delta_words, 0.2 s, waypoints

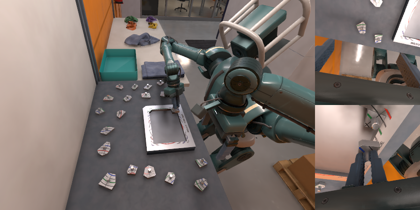R 141 589 643, 22 94 -27, 74 2 67, 13. L 183 369 273, 0 100 0, -13 0 99, 110. Base. Camera 693, 4 68 74, 100 -6 0

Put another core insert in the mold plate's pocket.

R right 2 down 26 away 2 ccw 1 close 13 L right 0 B499500500
